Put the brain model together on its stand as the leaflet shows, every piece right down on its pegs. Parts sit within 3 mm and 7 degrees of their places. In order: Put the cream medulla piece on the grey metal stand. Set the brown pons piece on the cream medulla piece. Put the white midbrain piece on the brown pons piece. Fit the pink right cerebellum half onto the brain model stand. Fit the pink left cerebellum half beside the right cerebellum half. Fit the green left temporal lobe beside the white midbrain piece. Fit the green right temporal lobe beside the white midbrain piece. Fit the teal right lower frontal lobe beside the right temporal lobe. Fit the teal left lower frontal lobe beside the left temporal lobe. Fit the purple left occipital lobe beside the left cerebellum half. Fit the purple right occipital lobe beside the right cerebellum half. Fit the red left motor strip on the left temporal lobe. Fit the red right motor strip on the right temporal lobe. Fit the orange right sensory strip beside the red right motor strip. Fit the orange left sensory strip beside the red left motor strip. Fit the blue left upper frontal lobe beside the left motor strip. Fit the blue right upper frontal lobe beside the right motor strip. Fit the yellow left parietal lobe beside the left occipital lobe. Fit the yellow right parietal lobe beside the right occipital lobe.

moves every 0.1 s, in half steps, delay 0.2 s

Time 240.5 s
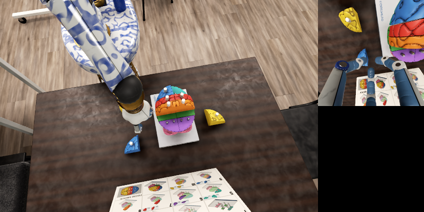C567 R474666304499600501586501449023t500481647i518510647m483510647e439546349

R466552460497492499500
R477534472497494499500
R486518483
R494508492500498500500
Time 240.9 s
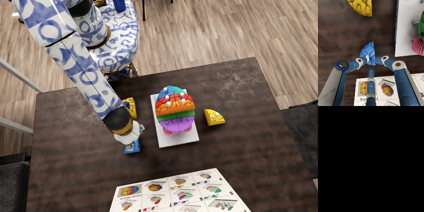C567 R465680292500600501590500456024t500481647i518510647m483510647e437556337

hold
hold
hold
hold
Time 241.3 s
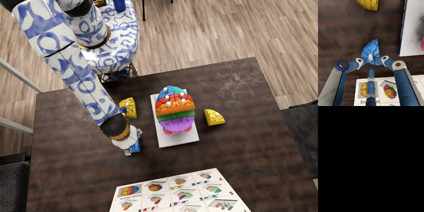C567 R463683290500600500591500458024t500481647i518510647m483510647e436558335

R500510500
R498520501
R498528501
R498530501
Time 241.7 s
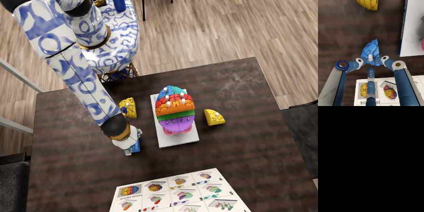C567 R463684290500600500591500458024t500481647i518510647m483510647e436559335

R500524500
R500518500
hold
hold
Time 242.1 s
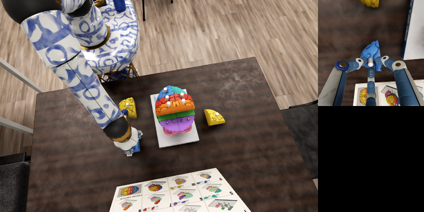C567 R463690290500600500591500458023t500481647i518509647m483509646e437563332

R500504500m499501501
Ri500501500
Rt500503500i497500500m501500501
Rt500506500i495499500m503499501
Rm504499501
Rt500506499i496498500m504499500
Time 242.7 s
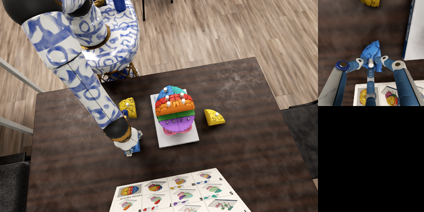C567 R463690290500600500591500458019t500483647i516508646m484508646e437563332

Rt500506500i496498500m505499500
Ri496498500m505499500
Rt500501500i499500500m501501500
Rt500506496i492496495m508496495
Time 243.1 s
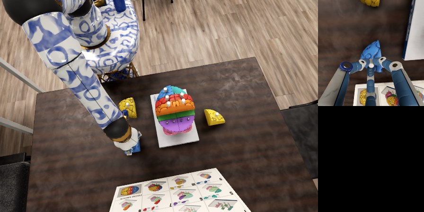C567 R463691290500600500591500458010t500488647i512506647m488506647e437563332

Rt500512492i485492490m515492490
Rt500516490i480489486m520489486
R500496500i481489488m519490488
R500484500t500514492
R502468503500502500500
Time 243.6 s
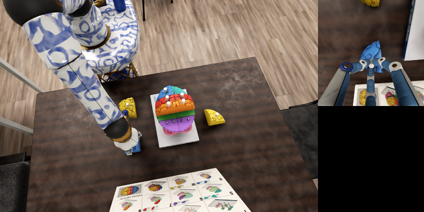C567 R463691290500600500591500458007t500490646i511506646m489505646e437563332

R510442512500510500500
R520416520500518500500
R529396529500524500500
R532386534500528500500
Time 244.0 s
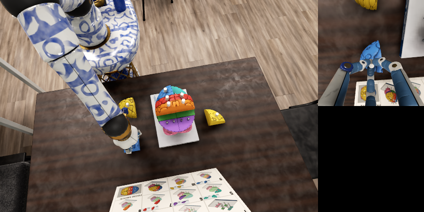C567 R464684291500600500589500455007t500490646i511506646m489505645e437559335

R532384534500530500500
R535386535503530501500
R541396540503534501500
R548408547502540499500
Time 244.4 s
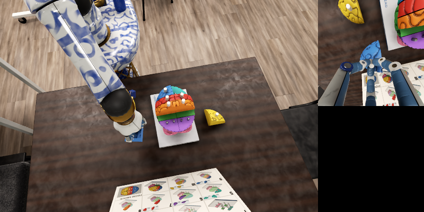C567 R470661297500600499579499439007t500490646i511506646m489505645e438545350

R552420554502546499500
R557432558503550501500
R563450564501556502500
R571464571500562500500
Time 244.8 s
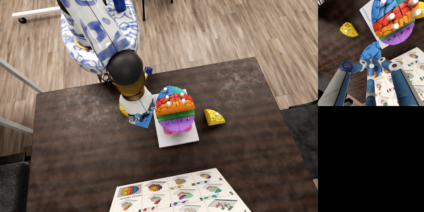C567 R480641307500600499558499419007t500490646i511506646m489505645e439536364

R576472579502566499500
R580474581502568499500
R578478578502566499500
R572484572502562499500
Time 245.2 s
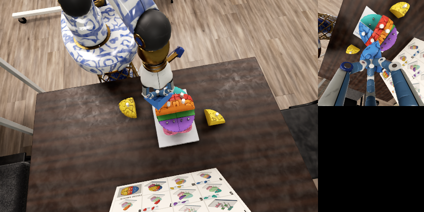C567 R495633322499600499518500402007t500490646i511506646m489505645e443534373

R561504563502556499500
R550530551500546500500
R534558533500530500500
R519578518501516497500
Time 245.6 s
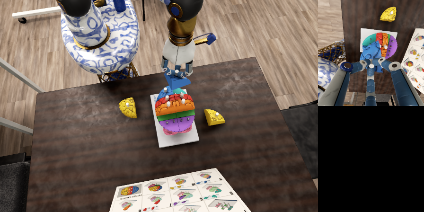C567 R510630337499600500472500404007t500490646i511506646m489505645e448534377

R507580507501506497500
R501568502
R497548499
R497530499
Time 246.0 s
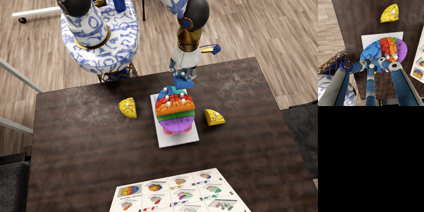C567 R516645342499600500458500409007t500490646i511506646m489505645e456538375

hold
R500502500
hold
hold
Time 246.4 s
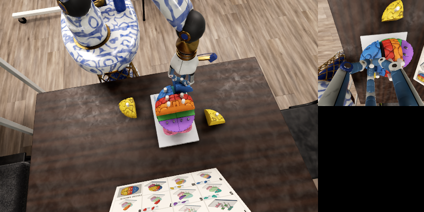C567 R515653342500600500458500409007t500490646i511506646m489505645e459540373

hold
R494502492497500499500
R492504484494498499500
R491502482493498500500
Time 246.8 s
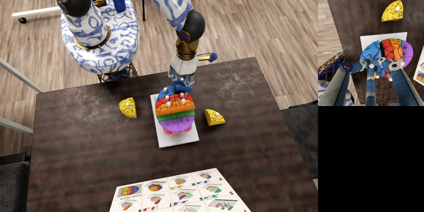C567 R515653342500600500458500409007t500490646i511506646m489505645e459540373

R491502487i481488487
R496508493497498499500
R498514497
R500516500
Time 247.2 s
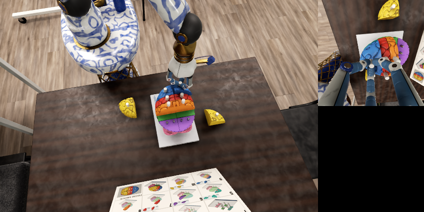C567 R513654338500600496459497409007t500490646i511506646m489505645e459540373

R500518500
R498518501
R497514499
R499508498
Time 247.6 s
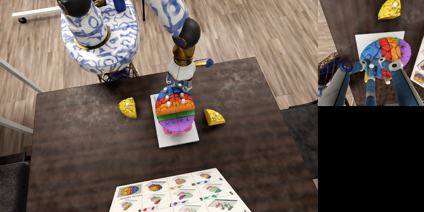C567 R513658338500600496460496409007t500490646i511506646m489505645e460541372

hold
hold
hold
hold
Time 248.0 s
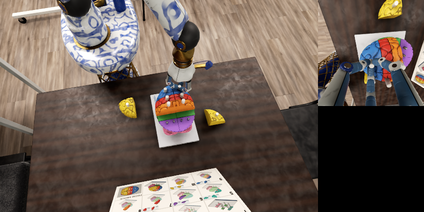C567 R513660338501600496460496409007t500490646i511506646m489505645e461542371

Rt500507497i490494494m510495495
Rt500501500i499500500m501500500
R500496500t500499500i501500500m499500500
Rt500499500i501501500m499501500
R500496500t500498499i501501499m498501499
R500492500t500498499i502501499m498501499
R500486500t500493500i505503500m495503500
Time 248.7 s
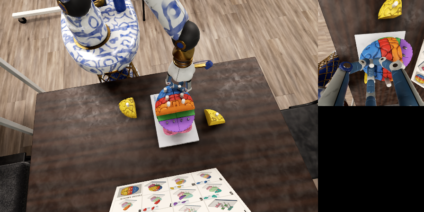C567 R513659338500600496460496409011t500488646i513507646m487506646e461542371

R498476501m496503501
R498450501i503502501
R493428500500496500500
R474426498501486502500
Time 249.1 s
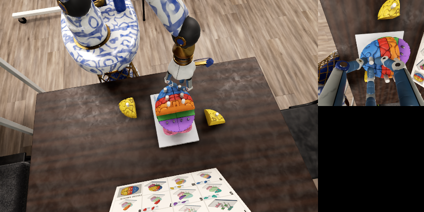C567 R513655338500600496460496409022t500481646i517510646m483509646e459540372

R455440496501476502500
R436468494501468502500
R423498493502462503500
R418532492502458503500
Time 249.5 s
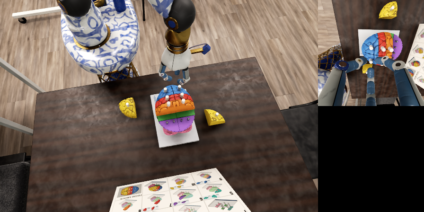C567 R507641338501600496472496404023t500481646i517510647m483509646e450534377

R418560492502458503500
R415578491502456503500
R411584489501454502500
R410586490501454502500
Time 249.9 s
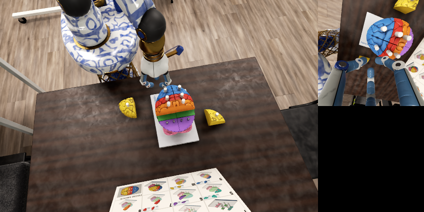C567 R487652336500600498506498400023t500481646i517510647m483509646e442532376

R411586492501454502500
R418582492501458502500
R426572494501462502500
R439560495500468500500
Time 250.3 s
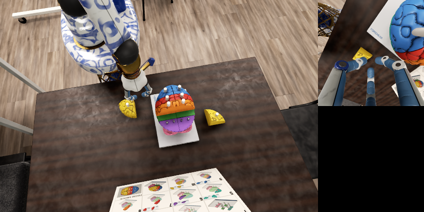C567 R470668335500600499535499407023t500481646i517510647m483509646e441535368

R452548496498476501500
R467532498498484501500
R483516499500490500500
R490506499
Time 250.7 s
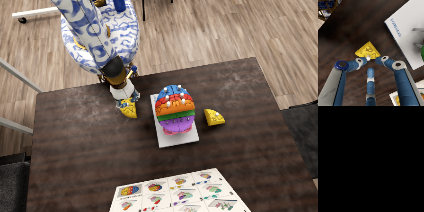C567 R458681334500600500556500417023t500481646i517510647m483509646e440542355

hold
hold
R500500500
hold
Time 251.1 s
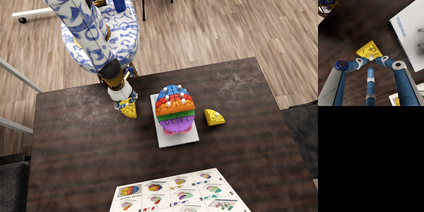C567 R456682334501600500557500418023t500481646i517510647m483509646e440542354

hold
R501508502499498503500
R501518502
R503526501501498502500
R500528500
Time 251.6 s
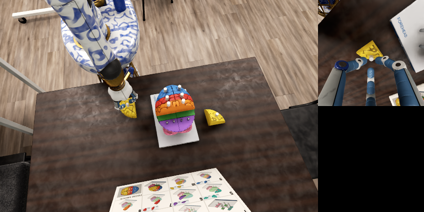C567 R456683334499600500558500418023t500481646i517510647m483509646e441543354

R500524500
R500518500
R500508500
hold
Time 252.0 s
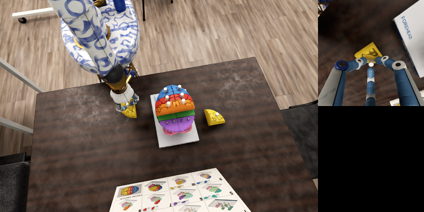C567 R457689334499600500558501419023t500481646i517510647m483509646e445547350

hold
Rt500502500i498498500m502499500
Rt500504500i496497500m504498500
Rt500504500
Rt500504500i496497500m504498500
Rt500504500i496497500m504498500
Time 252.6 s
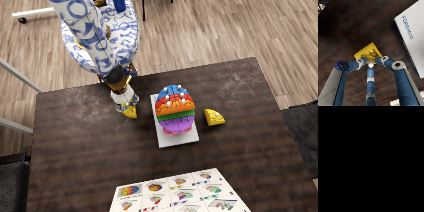C567 R457689334499600500558501419020t500482646i516509647m484509646e446547350

R500500500t500504500i496498500m504498500
Rt500504500i495498500m504498500
Rt500501500i498499499m502499499
Rt500506497i491495495m509495495
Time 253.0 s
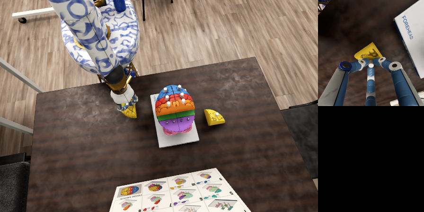C567 R457689334499600500558501419011t500487647i512507647m488507647e446547350

Rt500512493i484491489m516491489
R500498500t500515491i480488486m521488486
R502484499
R505466497
R519438490m519489487
R539412479e457456547
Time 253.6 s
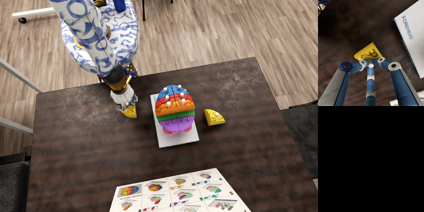C567 R457688334499600500558501419007t500489646i510506646m490506646e445547350

R551396471m519490487
R556388468
R557384467
R560386468
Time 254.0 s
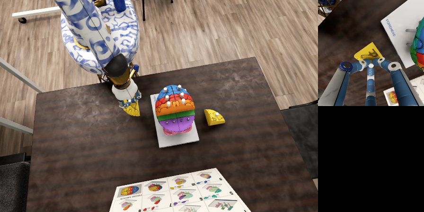C567 R464672330499600500558500419007t500489646i510505646m490506646e438538360

R565396464
R573406459
R582418453
R588432449
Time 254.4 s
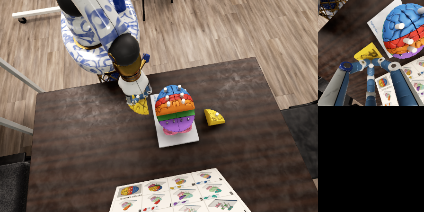C567 R476648323499600500558501419007t500489646i510505646m490506646e435533369

R587458450499500498500
R578488455
R562524464
R548554471499502498500
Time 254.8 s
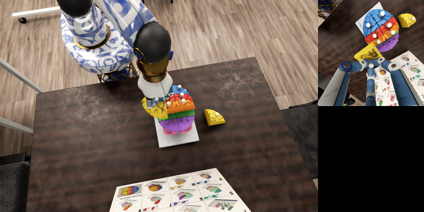C567 R494634312499600500558501419007t500489646i510505646m490506646e441537363

R527572482
R509572496499500498500
R500554500
R498532501
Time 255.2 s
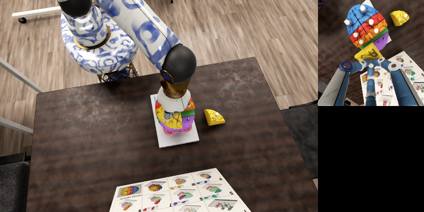C567 R505644306499600500557501418007t500489646i510505646m490506646e450546354

R498514501
R498504501i480490486m519490488
hold
hold
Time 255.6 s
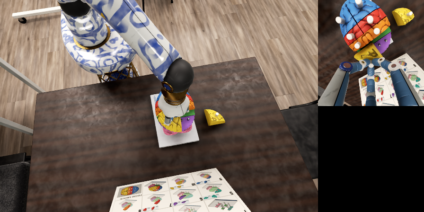C567 R505652306499600500558500418007t500489646i510505646m490506646e451548352

hold
R496502505499502498500
R494506509499504498500
R495506511502504499500
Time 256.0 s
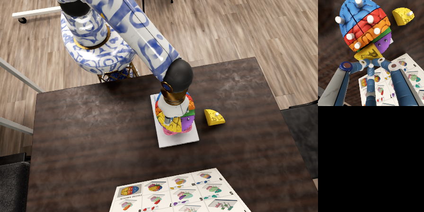C567 R505652306500600500558500418007t500489646i510506646m490506646e451548352

R497504509502504499500
R496508505
R498512501
R500518500
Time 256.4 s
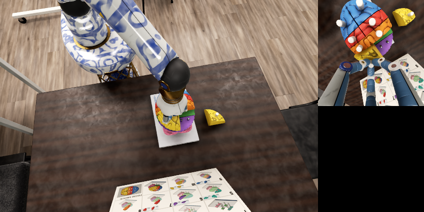C567 R504654308501600500555500417007t500489646i510506646m490506646e451547352

R500518500
R498516501
R500514500
R500508500
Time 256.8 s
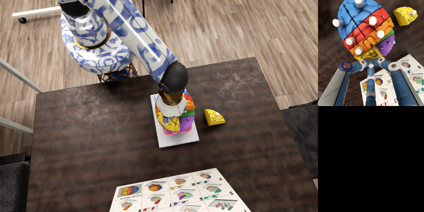C567 R504657308501600500555500416007t500489646i510506646m490506646e452548351

hold
R500504500
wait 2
R500502500t500507497i490495495m510494495
R500500500t500501500i499500500m501500500
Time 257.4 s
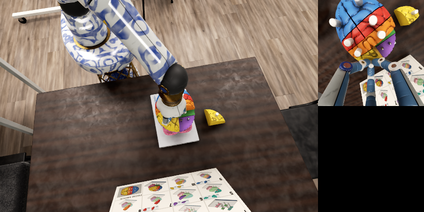C567 R504659308501600500555499416007t500489646i510506646m489506646e452549351

Rt500499500i501500500m499500500
R500500500t500498500i501501500m499501500
R500498500t500498499i501501499m498501499
R498494501t500498499i502501499
R498486501t500494500i505503500m495503500
R500474500t500495501
R508450502500496500500t500496501
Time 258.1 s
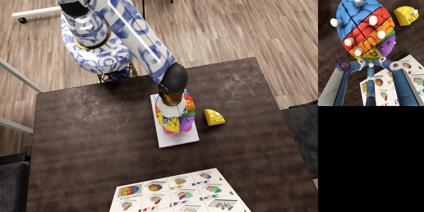C567 R503658308501600500555500416013t500486645i513507646m487507646e452549351

R518428505500492500500
R538434511500484500500t500499500
R560456515500476500500
R577494519501470502500
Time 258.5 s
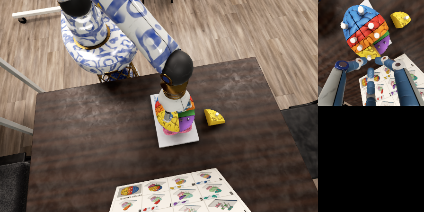C567 R506646309501600500558499419023t500481646i517510646m483510646e450546354

R584526521499466503500
R593556525500464500500
R599572526499462498500
R596578525499462498500
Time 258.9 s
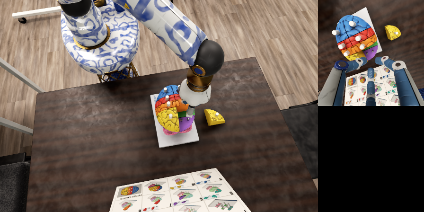C567 R523647313500600500575500434023t500480646i517510646m483510646e458550353

R590578524499464498500
R580586519499468498500
R569592517499472498500
R555584514499476498500
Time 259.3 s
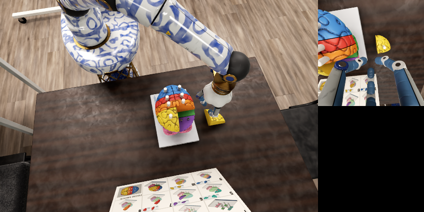C567 R543663318499600501590501457023t500480646i517510646m483510646e473567349

R544566512498482497500
R529544507498488497500
R517526503499492498500
R507512500
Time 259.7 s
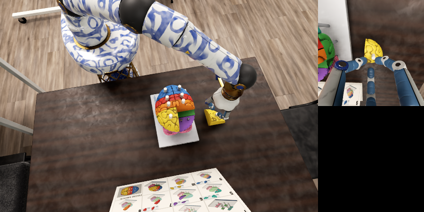C567 R554680321499600500596501472023t500480646i517510646m483510646e484584350

R504504499
hold
R500500500
hold
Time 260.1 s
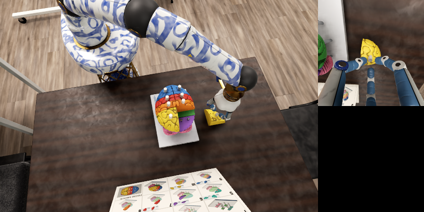C567 R555682321500600500597500474023t500480646i517510646m483510646e486588350

hold
R499508498
R498520497
R498528497499500498500
R496530498
R497524499
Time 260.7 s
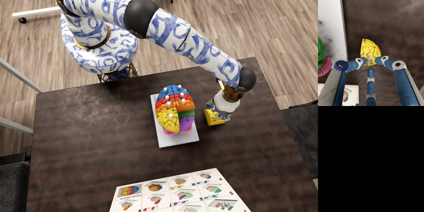C567 R555684320500600500597500474023t500480646i517510646m483510646e487589350

R499518498e500516493
R500510500
hold
hold
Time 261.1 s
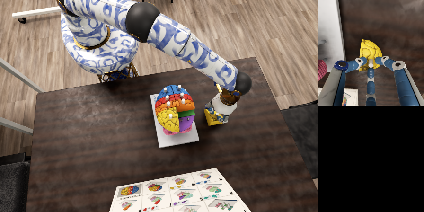C567 R555690320500600500597499474023t500480646i517510646m483510646e487592349

Rt500502500i498499500m502499500
Rt500504500i496498500m504498500
Rm504498500
Rt500504500i496498500m504498500
Rt500504500i496498500m504498500
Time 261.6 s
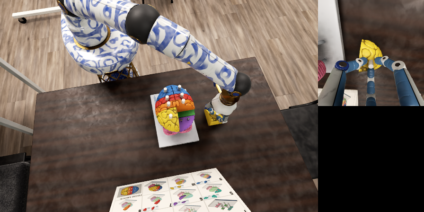C567 R555690320501600500597499474020t500482646i516509647m484509647e487593349

Rt500504500i496498500m501500500
Rt500504501i496497500
Rt500504501i495497500
Rt500502498i496497497m506496497
